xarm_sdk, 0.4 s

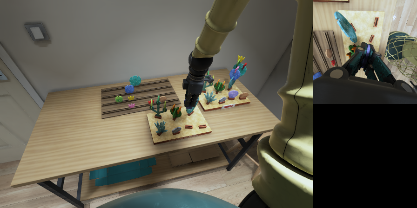R 562 -352 185, 1 1 -100, -93 37 -1, 4. Base. Camera 125 -28 701, 66 -23 -71, -33 -94 0
arm.set_servo_cartesian([561.7, -352.2, 185.2, -179.5, 0.7, -111.6])
arm.set_gripper_position(32)
base.move(0.0, 0.0, 0.0)

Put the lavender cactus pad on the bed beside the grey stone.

arm.set_servo_cartesian([521.3, -374.6, 122.7, -179.7, 0.4, -115.2])
arm.set_gripper_position(2)
base.move(0.1, 0.0, 0.0)
